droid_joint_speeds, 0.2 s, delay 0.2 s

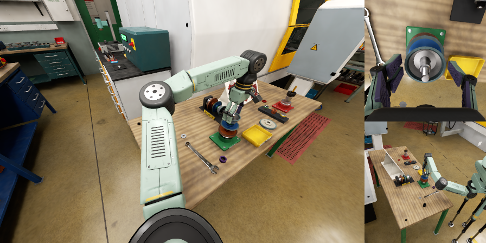R joints -10 108 81 84 72 100 71, 677 -314 184, 0 -1 -100, 52 -85 1, 85. Torso joints 618. Base. Head -7 41. Camera 240 -10 556, 75 -9 -66, -12 -99 0

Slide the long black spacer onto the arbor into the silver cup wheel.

[0.08, 0.19, -0.13, -0.27, -0.13, 0.22, 0.09, 0.26, 0.000, 0.000, 0.000, 0.00, 0.00, 0.00]
